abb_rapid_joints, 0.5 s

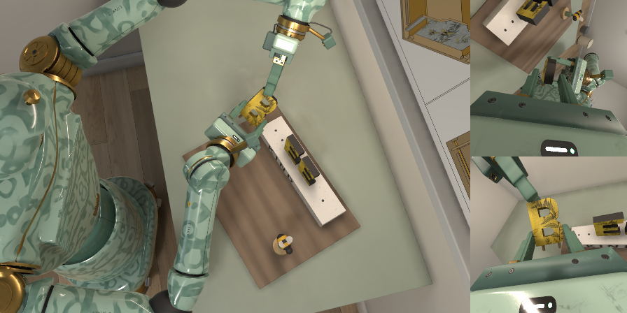R joints 86 7 -67 98 -147 58 32, 561 183 198, 40 82 -41, 75 -55 -37, 53. L joints 121 39 -99 53 -77 125 143, 599 234 241, -27 -68 -68, -14 -67 73, 38. Torso joints 186. Base. Camera 568 -231 1090, -4 33 -94, 100 6 -2
T_ROB_R: MoveAbsJ [85.5,6.9,-66.7,97.6,-147.2,58.0,32.0], vmax, fine, tool0;
T_ROB_R: g_MoveTo 52.8;
T_ROB_L: MoveAbsJ [120.6,39.0,-99.2,53.4,-77.3,125.0,142.6], vmax, fine, tool0;
T_ROB_L: g_MoveTo 38.3;
Set_torso [186.1];
Set_base [0.0,0.0,0.0];

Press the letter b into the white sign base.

T_ROB_R: MoveAbsJ [85.5,6.9,-66.7,97.6,-147.3,58.0,32.0], vmax, fine, tool0;
T_ROB_R: g_MoveTo 43.0;
T_ROB_L: MoveAbsJ [117.6,41.1,-96.3,62.3,-74.4,116.3,151.3], vmax, fine, tool0;
